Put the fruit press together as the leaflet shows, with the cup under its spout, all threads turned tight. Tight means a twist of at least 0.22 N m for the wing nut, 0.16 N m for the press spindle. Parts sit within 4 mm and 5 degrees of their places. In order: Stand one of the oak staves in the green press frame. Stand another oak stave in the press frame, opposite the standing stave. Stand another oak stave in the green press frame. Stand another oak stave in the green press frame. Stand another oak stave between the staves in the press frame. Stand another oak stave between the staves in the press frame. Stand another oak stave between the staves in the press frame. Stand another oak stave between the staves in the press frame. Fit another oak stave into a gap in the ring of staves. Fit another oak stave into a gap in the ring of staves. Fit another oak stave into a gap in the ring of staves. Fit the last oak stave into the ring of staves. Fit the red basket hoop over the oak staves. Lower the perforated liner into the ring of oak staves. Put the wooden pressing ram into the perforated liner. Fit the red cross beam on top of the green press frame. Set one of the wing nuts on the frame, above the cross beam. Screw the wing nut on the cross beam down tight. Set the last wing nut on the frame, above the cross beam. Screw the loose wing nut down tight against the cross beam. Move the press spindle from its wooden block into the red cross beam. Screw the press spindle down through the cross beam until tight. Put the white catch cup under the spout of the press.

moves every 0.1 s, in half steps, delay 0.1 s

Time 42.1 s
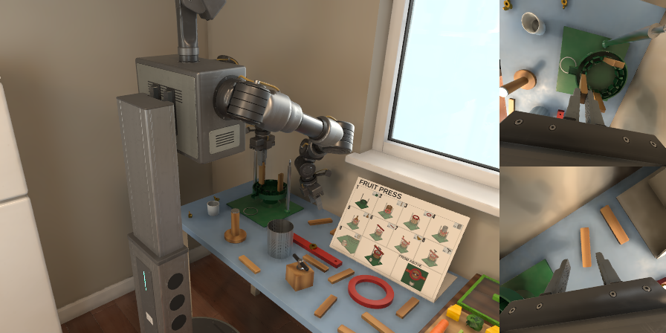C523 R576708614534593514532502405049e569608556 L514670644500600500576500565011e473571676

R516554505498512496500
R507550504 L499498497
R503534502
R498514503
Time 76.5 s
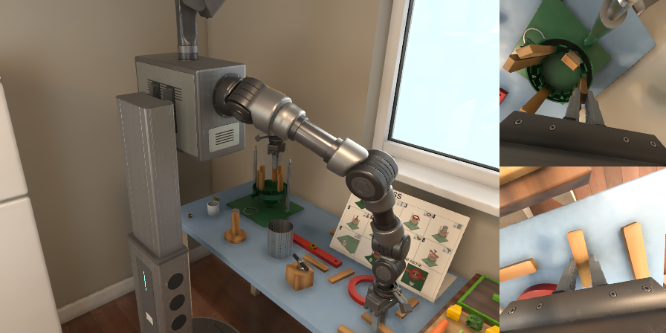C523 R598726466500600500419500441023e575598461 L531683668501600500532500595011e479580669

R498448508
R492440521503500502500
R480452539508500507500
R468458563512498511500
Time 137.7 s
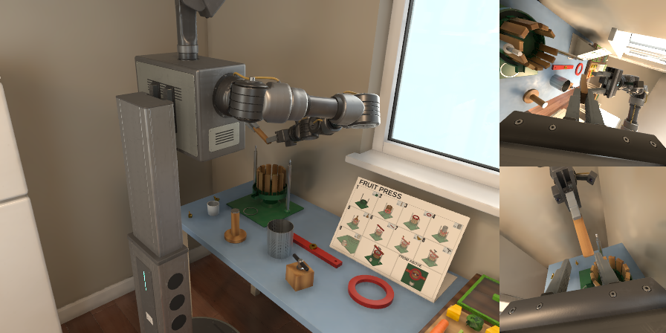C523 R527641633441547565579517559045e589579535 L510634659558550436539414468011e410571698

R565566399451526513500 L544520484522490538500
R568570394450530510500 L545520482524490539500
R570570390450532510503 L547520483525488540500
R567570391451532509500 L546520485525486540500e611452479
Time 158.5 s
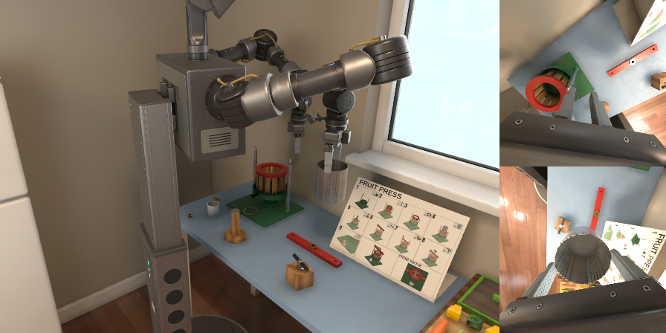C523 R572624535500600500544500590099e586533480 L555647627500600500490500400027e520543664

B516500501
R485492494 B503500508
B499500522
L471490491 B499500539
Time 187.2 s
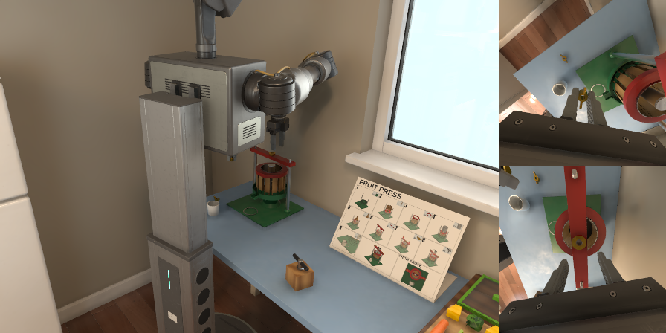C523 R534651649500600500554500584054e569553606 L485665659500600500599500489017e445567695

R562486458502432501500 L583414557500522500500e532430487
R562486458500432500500 L580418554500522500500e535432483
R558484462500436500500 L571432547501520498500e539430478
R551490465499444502500 L556456536501518498500e537448478
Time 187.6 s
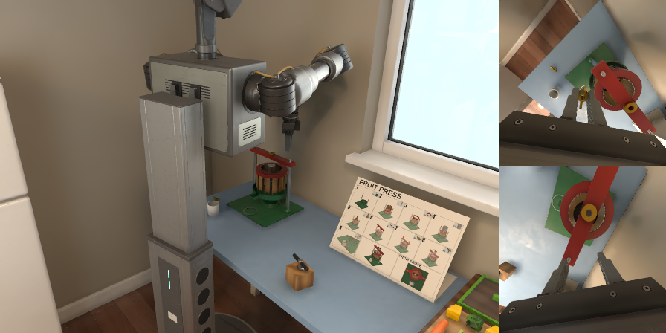C523 R546648641500600501510499600054e580547598 L501648670500600499596500474017e451553692

R539492473499456502500 L535492524e524480487
R525494479500468500500 L515520513
R512496492500484500500 L503526505
hold
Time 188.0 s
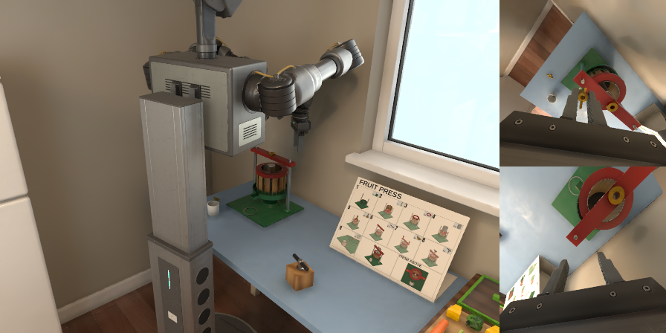C523 R553647636499600500483499599054e584545593 L508647674500600500595500467017e455551690

hold
hold
hold
hold
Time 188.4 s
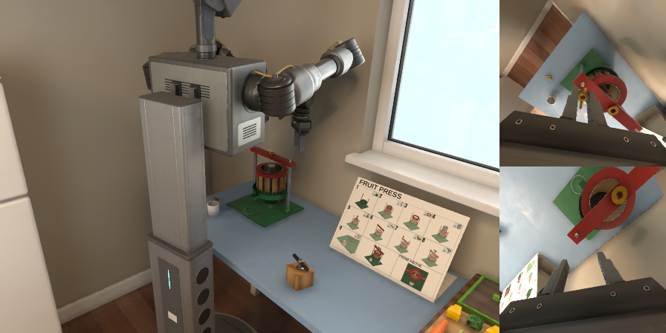C523 R553647636499600500481500598054e584544593 L508648675501600500595499468017e455552690

L500518500
L500538503
L499544502
L500534503
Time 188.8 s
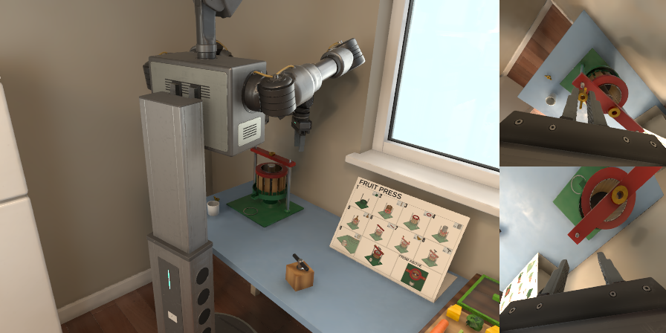C523 R553647635499600500481500598054e584544593 L508653675500600500595500468017e456556690

L500526500
L501520498
hold
L500504500
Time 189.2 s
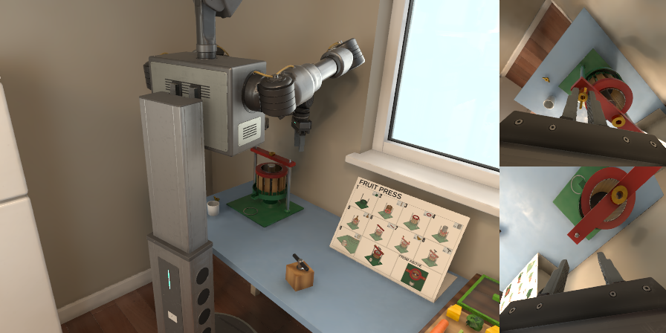C523 R553647636499600500481500598054e584544593 L508658675500600500595500468017e456559690

hold
hold
L500504500
L498510499502508501500
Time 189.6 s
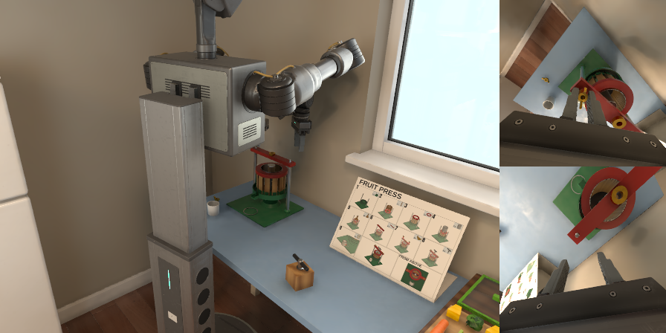C523 R553647636499600500481500598054e584544593 L508658675500600500595500468017e456559690

L498510499502546501500
L500504500500588500500
L500502500499612502500e516474490
R500500500 L502502501499610502527
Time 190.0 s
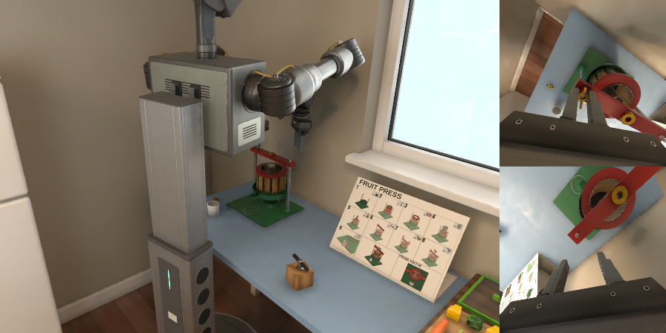C523 R553647635499600500481500598054e584544593 L508659675500600500575500434017e458557689

L502502501500574500500
L502502501500532500500
hold
hold
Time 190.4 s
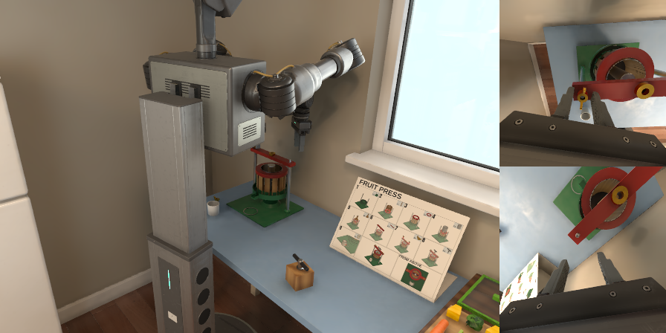C523 R553647635499600500481500598054e584544593 L508660675500600500541500409044e459555689

hold
L498498499500500500506
L500488497
L496478499
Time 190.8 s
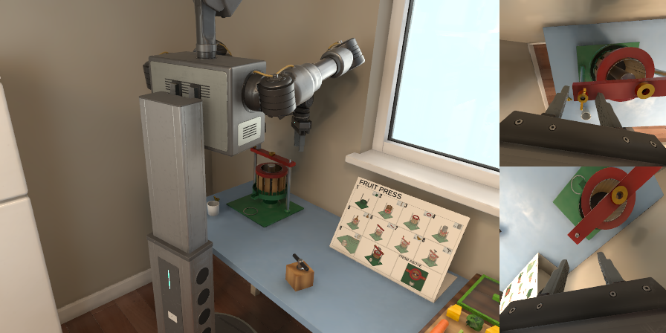C523 R553647635499600500481500598054e584544593 L508660675500600500541500409050e459555689

L479480503500496500500
L461492509500492500500
L456500512500490500500
L460502516500492500500
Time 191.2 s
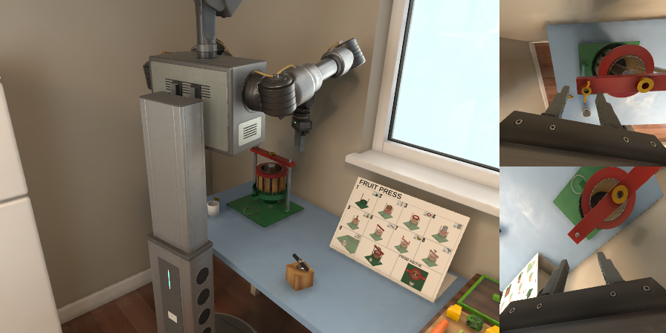C523 R554647635499600500481500598054e584544593 L504657676500600500543500410050e455553690

L471500522500492500500
L484500528500490500500
L497500534500490500500
L509500536500490500500
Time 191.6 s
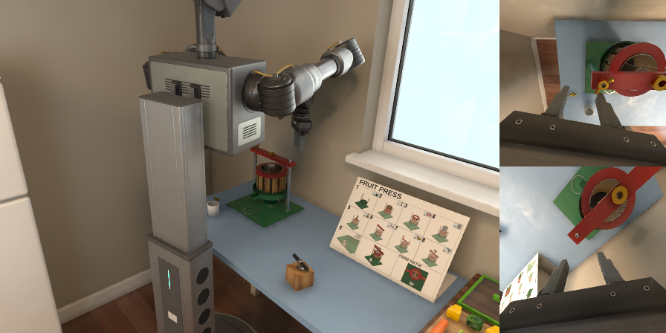C523 R553647635499600500481500598054e584544593 L498657680500600500548500412050e449553693

L523500532500490500500
L532500524500490500500
L538500514500492500500
L540500502500492500500
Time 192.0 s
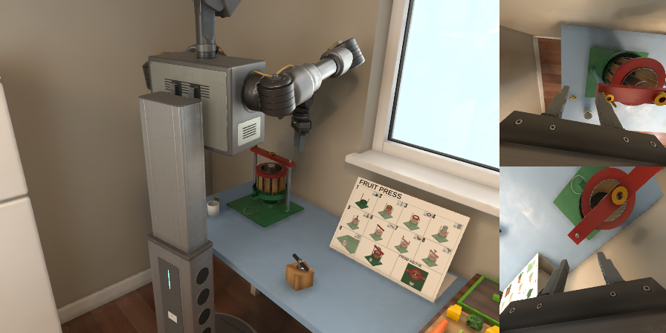C523 R553647635499600500481500598054e584544593 L502657686500600499555499416050e452554692

L535500490500490500500
L528500479501490498500
L516500469501490498500
L505500463500492500500e514496493
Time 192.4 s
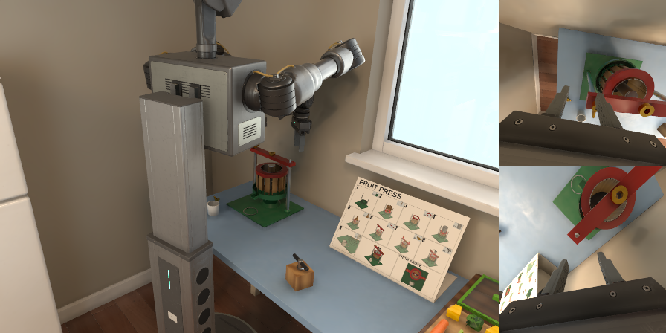C523 R553647635499600500481500598054e584544593 L508657685500600499559500420049e456555690

L492500459500492500500
L480500462500490500500
L467500467500490500500
L459500474500490500500
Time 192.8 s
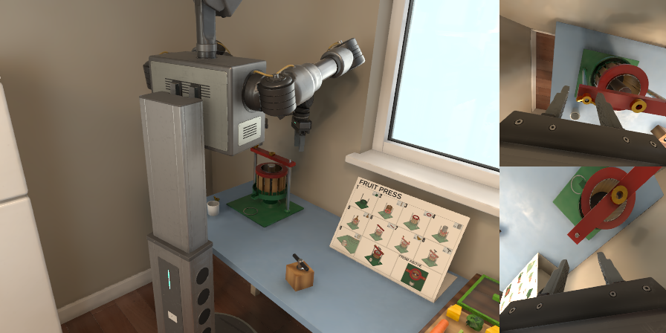C523 R554647635499600500481500598054e584544593 L507657677500600500565500424050e456555690

L456500487500492500500
L460500501500492500500
L467500514499492502500
L477500525499490502500
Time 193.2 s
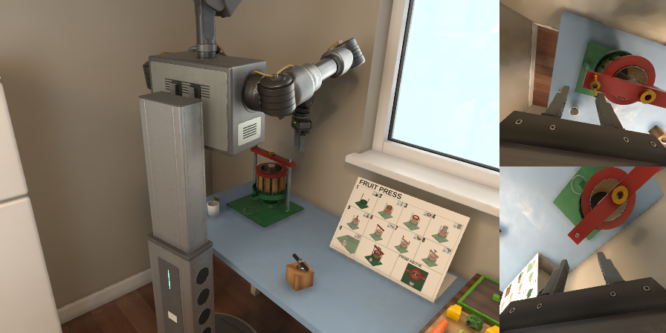C523 R553647635499600500481500598054e584544593 L499657675500600500569500428050e450555693

L487500534500490500500
L496500539500490500500
L510500537500490500500
L523500532500490500500
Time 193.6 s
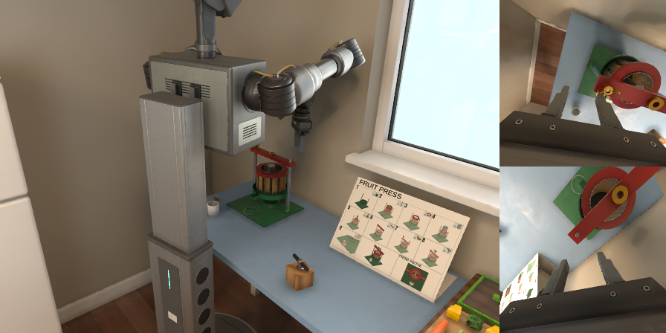C523 R553647635499600500481500598054e584544593 L497657681500600499574499433050e447555694

L533500526500490500500
L538502514500492500500
L537502500502492501500
L532500487502490501500
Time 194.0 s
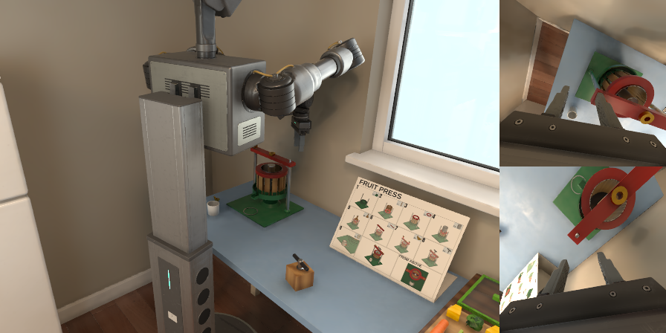C523 R553647636499600500481500598054e584544593 L503657686500600499578499438050e452557692

L525498474501490498500
L516498466501490498500
L504500459501492498500
L495500459500492500500e504496498
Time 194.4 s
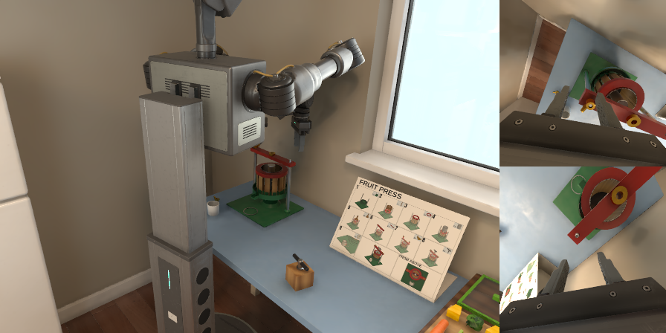C523 R553647636499600500481500598054e584544593 L507657681500600500582500443050e456557691

L490500471
hold
hold
hold
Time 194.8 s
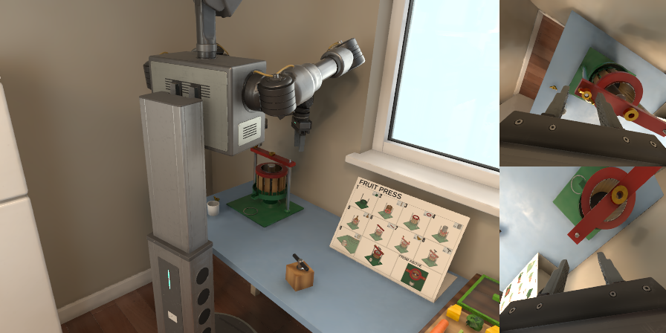C523 R553647635499600500481500598054e584544593 L506657676500600500584500445050e456557690

L488500487498496499500
L474500478498492499500
L464500477500490500500
L461500488500490500500
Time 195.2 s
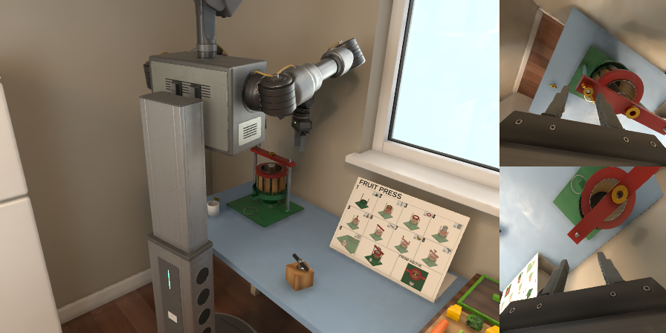C523 R554647636499600500481500598054e584544593 L504657674501600500585499448050e454557691

L463500503500492500500
L469500515499492502500
L478500529499490502500
L487500537500490500500
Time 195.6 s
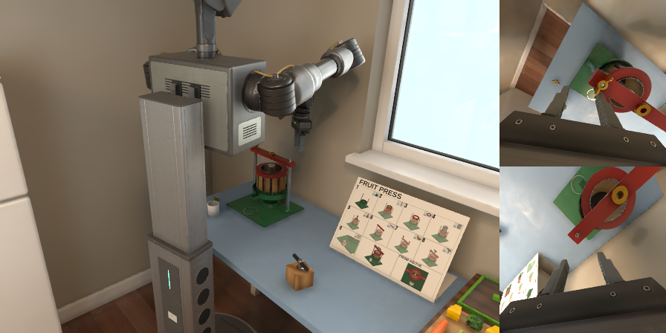C523 R553647635499600500481500598054e584544593 L497657674500600499589499454050e447557694

L500500540502490501500
L510500537502492501500
L523500532500490500500
L532500524500490500500
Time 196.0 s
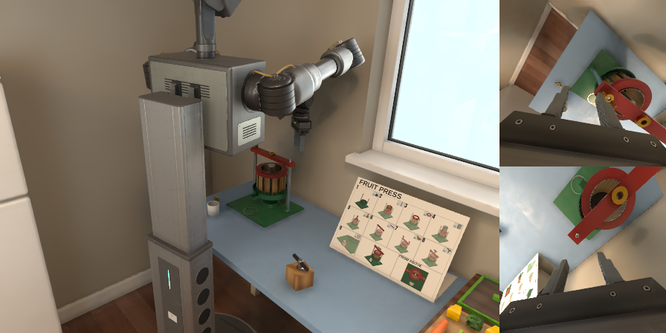C523 R553647635499600500481500598054e584544593 L497657682500600500591500459050e446558694

L536500510500490500500
L537500497501492498500
L531500482501492498500
L525500471501490498500
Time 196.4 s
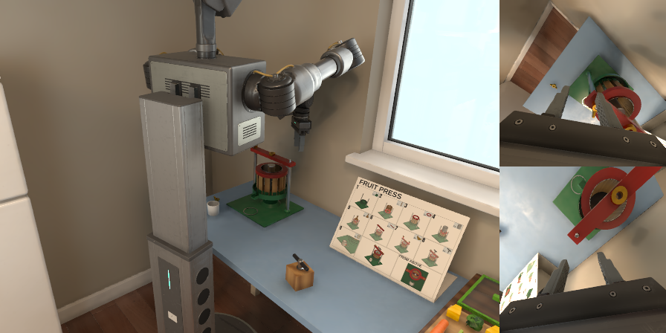C523 R553647636499600500481500598054e584544593 L503658684500600499594500465049e450558693

L514500462500490500500e521498491
L505500457500490500500
L493500455500492500500
L482500456500492500500
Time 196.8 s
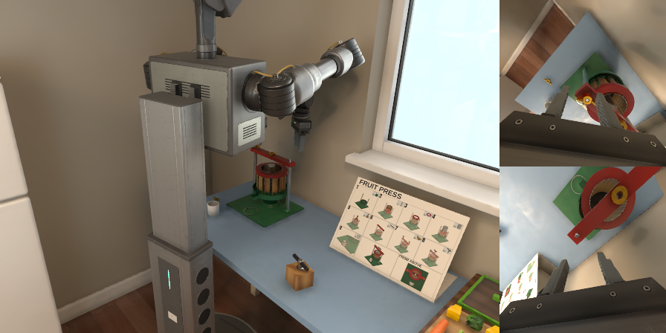C523 R553647636499600500481500598054e584544593 L506658676500600500596500472050e455559691

L472500465500492500500
L466500479500490500500
L463500495500490500500
L464500509499490502500
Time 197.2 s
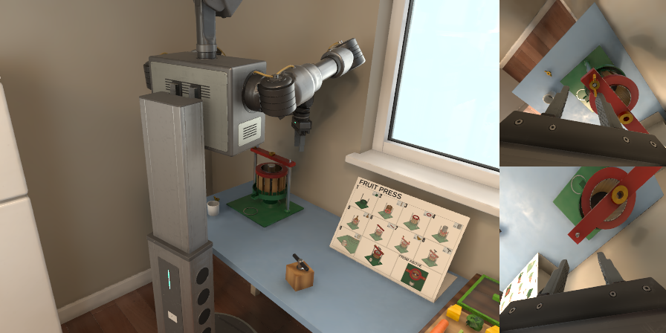C523 R553647635499600500481500598054e584544593 L501658670500600500598500478050e451559693

L471500522499492502500
L477500530500492500500
L489500538500490500500
L501500540500490500500
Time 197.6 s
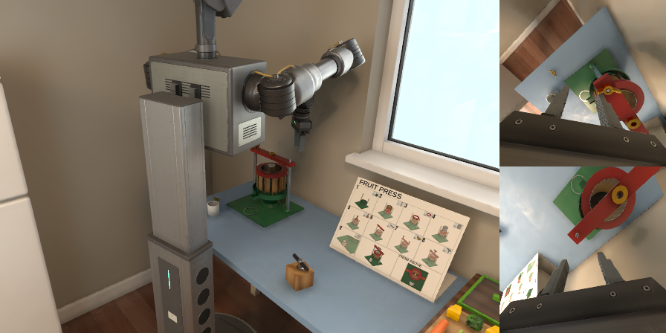C523 R553647635499600500481500598054e584544593 L495658674500600500599500484050e445560695

L515500539500490500500
L523500532500490500500
L530500520500490500500
L533500507500492500500
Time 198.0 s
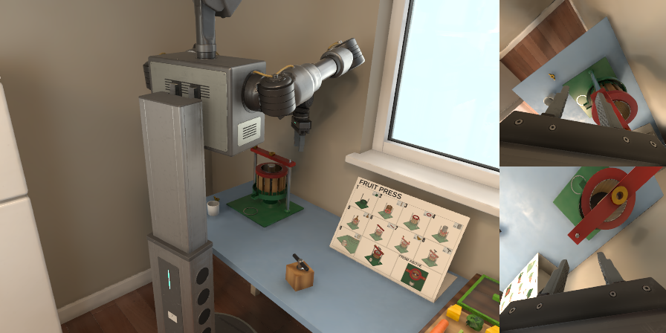C523 R553647635499600500481500598054e584544593 L497658681500600499599500490050e445560695

L535500490501492498500
L534500479501490498500e536496486
L526500467501490498500e530498486
L518500463500490500500
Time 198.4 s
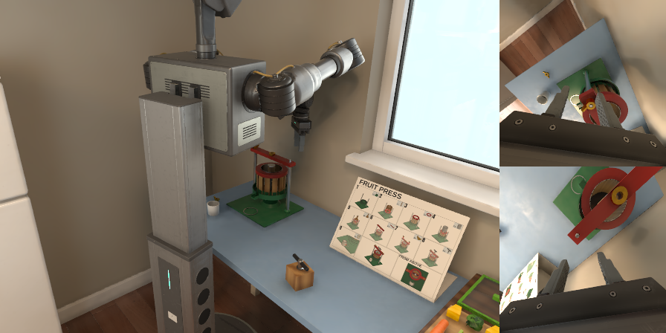C523 R553646636499600500481500598054e584544593 L504658679500600500600500497050e453560692

L515502470
L519496487500492500500
L511500496500460500500
L506500500500422500500
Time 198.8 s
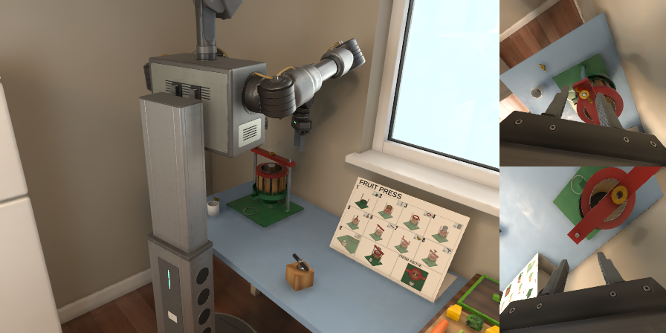C523 R553647635499600500481500598054e584545593 L508658675500600500600500504050e456561691

L499500502500400500500
L499500502500398500500
L499500502500396500500e496510502
L500500500500402500500e503494500
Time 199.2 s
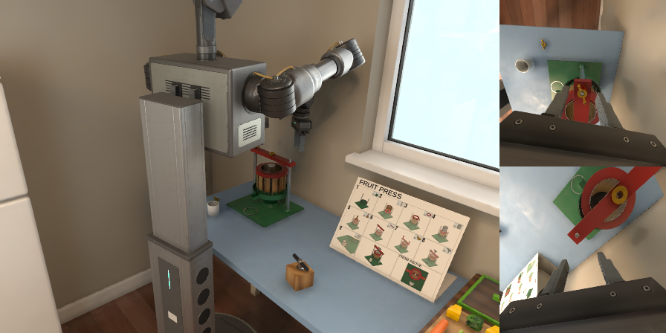C523 R553647636499600500481500598054e584545593 L508658675500600500576500565050e455565691

L501498498500436500500
L500500497500474500500
hold
hold
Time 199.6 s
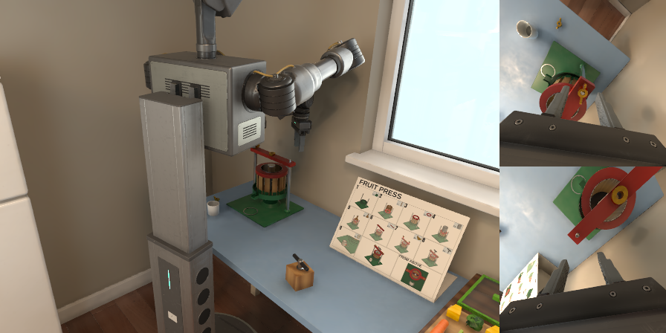C523 R553647635499600500481500598054e584544593 L508658675500600500547500588050e455564691

hold
hold
L500510500500502500482
L499518502500502500460
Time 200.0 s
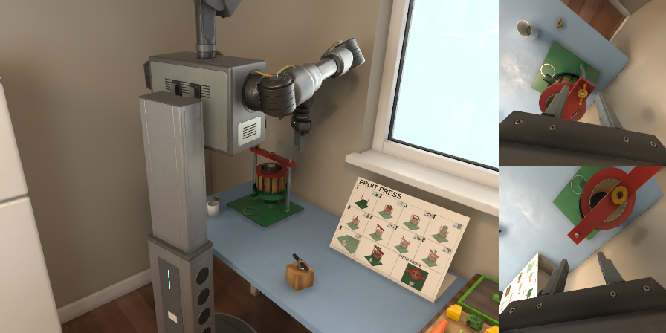C523 R553647636499600500481500598054e584544593 L508658675500600500547500588050e455564691

L499518502500502500460
L499508502500500500460
hold
hold
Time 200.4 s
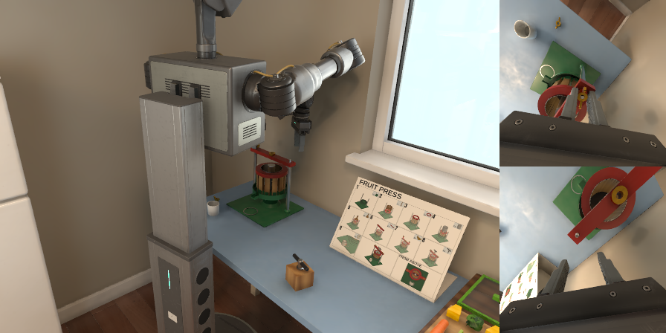C523 R553647635499600500481500598054e584544593 L508661675500600500548500588017e455566691

hold
L500500500500506500500
L500500500500542500500
L500500500500582500500e510476495
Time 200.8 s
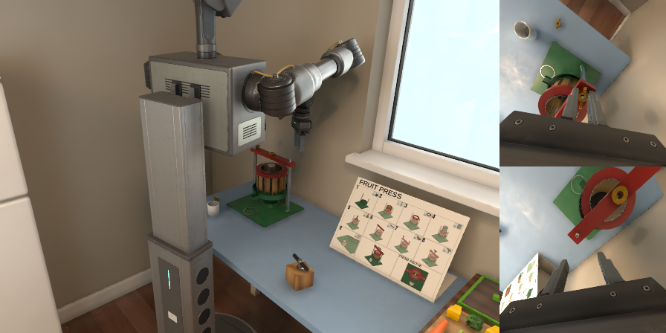C523 R553647635499600500481500598054e584544593 L508661675500600500556500583017e455566691

L500500500500606500500
L500500500500612500500
L502500501500612500500
L502500501501612498500
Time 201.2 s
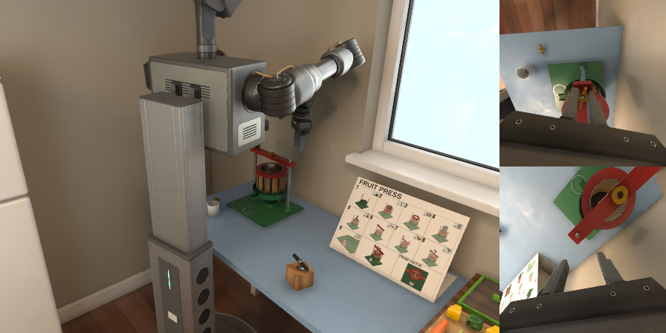C523 R553647635499600500481500598054e584544593 L508661675500600500597500523017e457561690

L502500501501612498500e511476493
L502500501500612500500
L500500500500612500500
L500500500500612500500e513472490
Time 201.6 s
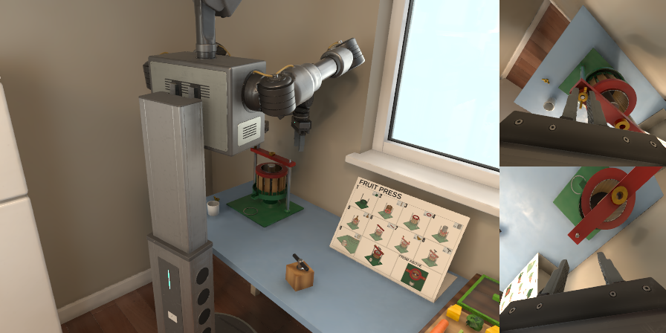C523 R553647635499600500481500598054e584544593 L508661675500600500586500448017e459557689

L500500500500612500500
L500498500500606500500e501488498
L500498500500570500500
L500498500500532500500
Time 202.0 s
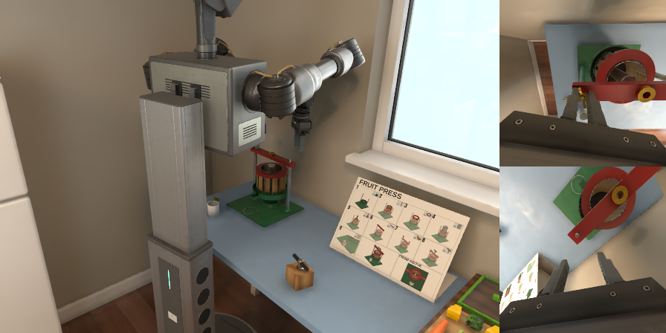C523 R553647635499600500481500598054e584544593 L508661675500600500537500407016e460554688

hold
hold
hold
L500498500500502500528
hold
